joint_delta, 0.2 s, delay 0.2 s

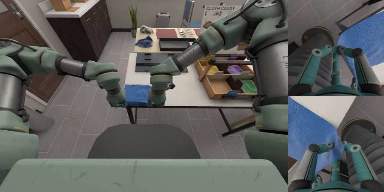R joints 114 14 -127 125 -111 63 90, 386 -61 49, 9 0 -100, -100 1 -9, 0, tips 0 -10 145, 5 4 143, -5 2 143. L joints 97 35 -107 131 -126 92 69, 379 131 55, 8 0 -100, 100 -1 8, 0, tips 0 9 145, 5 -3 144, -6 -4 145. Torso joints 353. Base. Head 0 54. Camera 99 1 528, 58 0 -81, 0 -100 0

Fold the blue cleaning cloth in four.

R501514508459562502428510t500517489i481488485m519490486 L521498515436569503416515t500481489i479512483m523514482 B500500500
